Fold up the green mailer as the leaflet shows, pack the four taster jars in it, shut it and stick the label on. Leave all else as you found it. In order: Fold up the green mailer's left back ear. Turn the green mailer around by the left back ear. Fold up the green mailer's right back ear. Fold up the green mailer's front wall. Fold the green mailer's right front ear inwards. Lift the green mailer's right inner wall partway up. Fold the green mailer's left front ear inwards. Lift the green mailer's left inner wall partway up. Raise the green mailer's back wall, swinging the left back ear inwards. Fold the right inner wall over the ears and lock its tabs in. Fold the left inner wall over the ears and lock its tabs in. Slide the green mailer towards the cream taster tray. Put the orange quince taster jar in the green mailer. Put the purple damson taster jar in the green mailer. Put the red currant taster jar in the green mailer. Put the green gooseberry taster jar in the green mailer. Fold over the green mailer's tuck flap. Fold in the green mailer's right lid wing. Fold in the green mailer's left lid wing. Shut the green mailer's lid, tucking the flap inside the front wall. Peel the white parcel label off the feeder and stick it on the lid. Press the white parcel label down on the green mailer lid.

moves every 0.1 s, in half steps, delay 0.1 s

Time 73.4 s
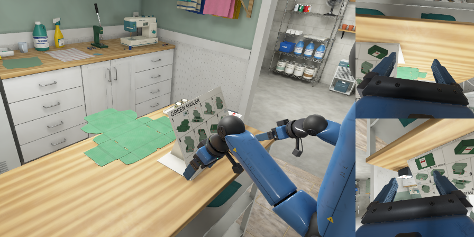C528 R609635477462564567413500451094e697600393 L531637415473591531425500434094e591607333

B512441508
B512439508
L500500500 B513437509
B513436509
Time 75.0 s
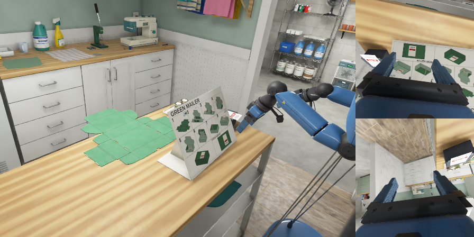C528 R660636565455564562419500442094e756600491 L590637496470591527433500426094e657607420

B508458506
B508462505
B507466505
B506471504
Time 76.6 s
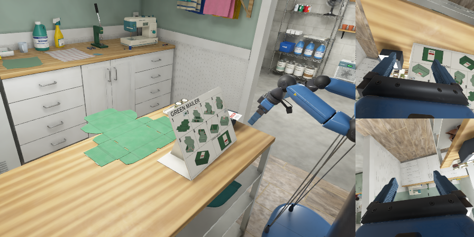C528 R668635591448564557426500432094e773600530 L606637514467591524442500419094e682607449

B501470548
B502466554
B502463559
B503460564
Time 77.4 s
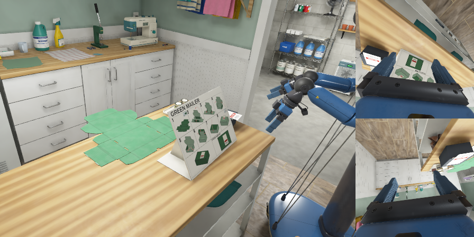C528 R648635594431564534456500410094e769600574 L619637500460591510476500403094e712607466

B504451579
B504449581
B504448582
B504448583
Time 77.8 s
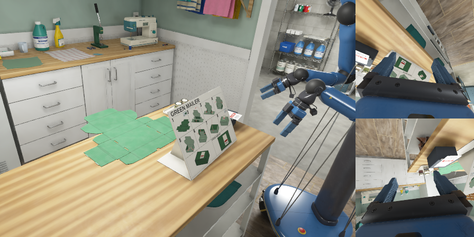C528 R635635592425564516479500402094e758600602 L630637493459591500500500400094e728607484

B504449583
B504449582
B504450580
B503451578
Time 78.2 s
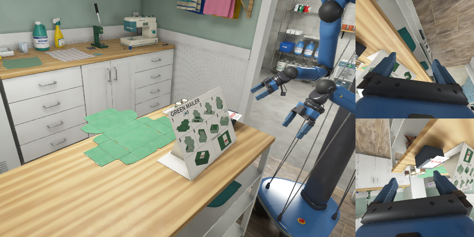C528 R623635587424564496505500400094e739600627 L643637490461591489526500403094e740607505

B503452577
B503454574
B503456570
B503458566
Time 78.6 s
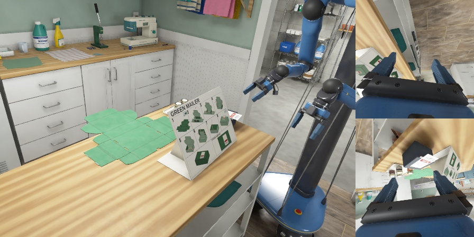C528 R613635579426564479528500404094e716600645 L655637490464591481547500412094e746607528

B502461562
B502464557
B501468552
B501471547
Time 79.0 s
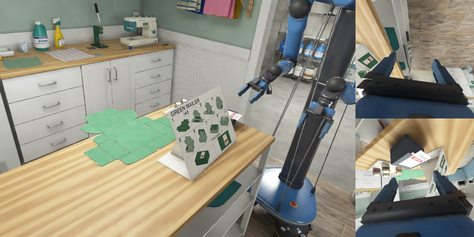C528 R606636571432564465545500411094e694600656 L664637491468591474563500422094e747607547

B501475541
B501478534
B500482528
B500486522
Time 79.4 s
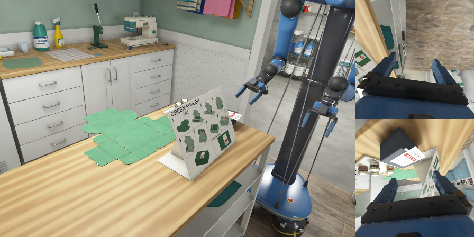C528 R603635566436564457556500417094e679600661 L670637493472591471572500430094e745607559

B500491515
B500495508
hold
B500496500
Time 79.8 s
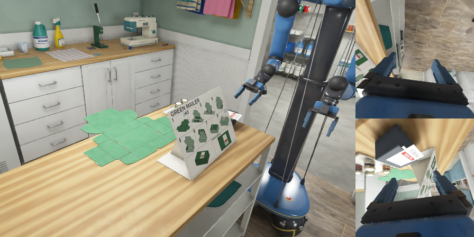C528 R602636564438564455559500419094e673600662 L672637494473591469575500433094e744607564

B500492499
B500486500
B500482500
B500477500
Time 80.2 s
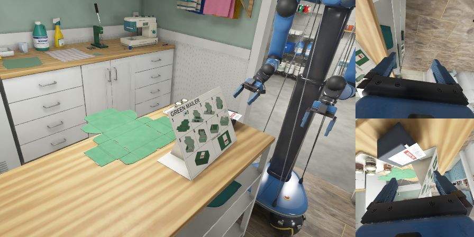C528 R599635566438564455559501419094e671600664 L670638496473591470575500433094e742607566

B500473500
B500469500
B500465500
B500462500
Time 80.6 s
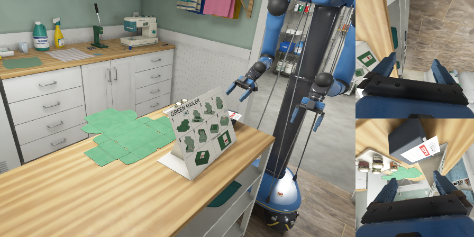C528 R590635575438564455559500419094e662600672 L660638505473591470574500433094e733607574

B500458500
B500455500
B500452500
B500450500
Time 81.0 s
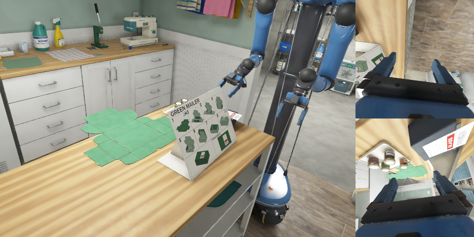C528 R575635588438564455559500419094e648600684 L645638518473591470575500433094e720607586

B500448500
B500446500
B500444500
B500442500
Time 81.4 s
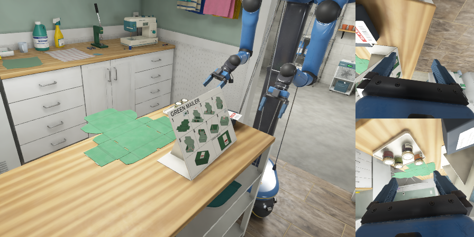C528 R558635603438564455559500419094e631600700 L628638534473591470575500433094e702607601

B500442500
B500441500
B500441500
B500442500
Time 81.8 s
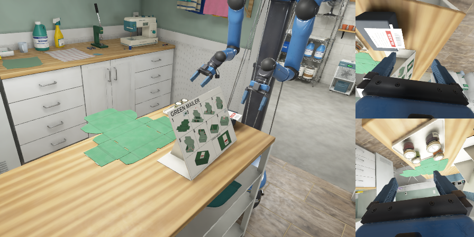C528 R538635621438564455559500419094e612600717 L608637551473591470575500433094e683607619

B500443500
B500443500
B500444500
B500447500
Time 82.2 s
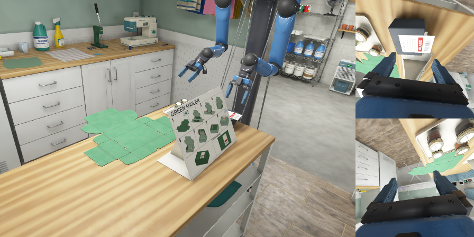C528 R519635638438564455559500419094e592600735 L589638569473591470575500433094e664607636

B500449500
B500451500
B500454500
B500457500
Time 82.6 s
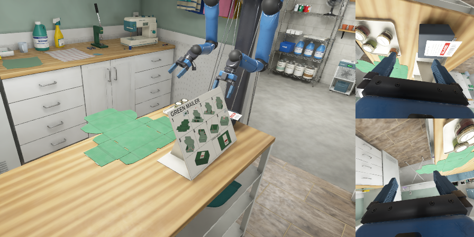C528 R502636653438564455559500419094e575600750 L572637584473591470575500433094e646607652

B500460500
B500464500
B500468500
B500472500
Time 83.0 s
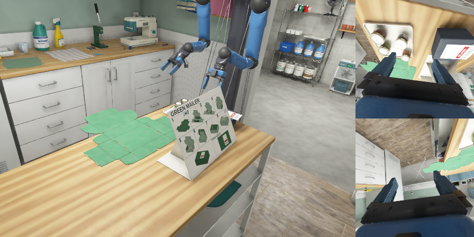C528 R489636665438564455559500419094e562600762 L559637595473591469575500433094e633607664

B500476500
B500480500
B500485500
B500490500
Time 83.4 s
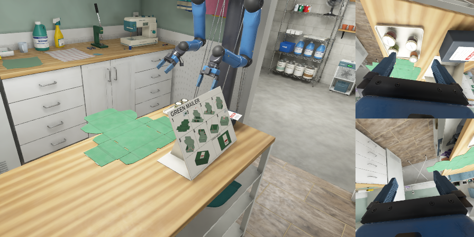C528 R482636672438564455559500419094e553600770 L552637602473591470575500433094e625607671

B500494500
B500497501
B500497505
B500493511
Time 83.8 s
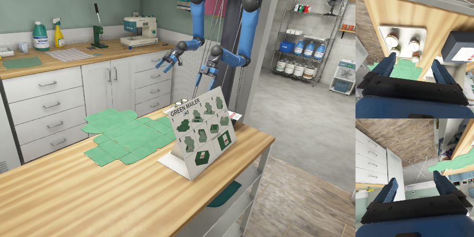C528 R480636673438564455559500419094e551600772 L550637604473591469575500434094e623607673

B500488518
B501484525
B501480532
B501476538
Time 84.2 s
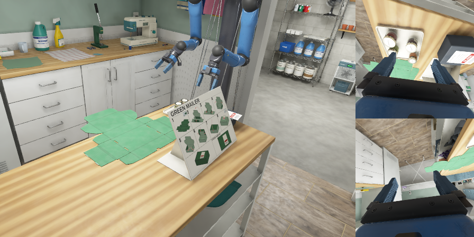C528 R479635669441564451564500423094e545600772 L554637605475591468579500438094e621607678

B501472544
B501469549
B501466554
B502463559
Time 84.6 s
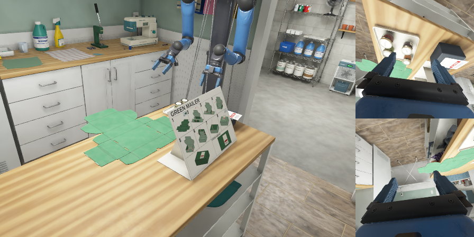C528 R477635662449564443574500433094e528600774 L560638609480591465587500450094e617607690

B503460564
B503458568
B503455572
B503453575
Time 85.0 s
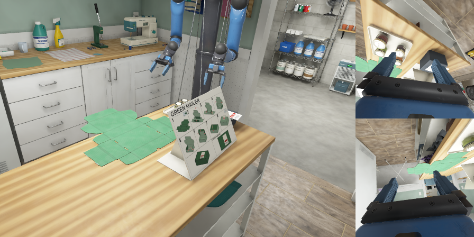C528 R475635652461564434586500450094e504600771 L568637616487591461595500469094e607607707

B504452577
B504451579
B504450581
B504449583
